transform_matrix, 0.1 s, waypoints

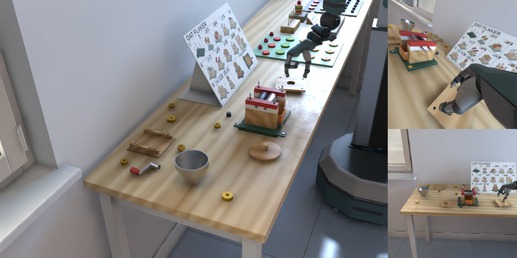R 450 -364 75, 34 6 -94, 37 -93 7, 33, tips 15 13 125, 15 80 126, 6 43 74. Base. Camera 2019 -87 849, -76 -35 -54, -39 92 -5
matrix: 0.867 0.369 0.336 0.450 0.372 -0.926 0.058 -0.364 0.333 0.075 -0.940 0.075; gripper: 0.033; thumb: 0.015 0.013 0.125; index: 0.015 0.080 0.126; middle: 0.006 0.043 0.074
base: 0.000 0.000 0.000

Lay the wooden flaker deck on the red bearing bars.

matrix: 0.880 0.224 0.419 0.423 0.211 -0.974 0.078 -0.356 0.425 0.020 -0.905 0.060
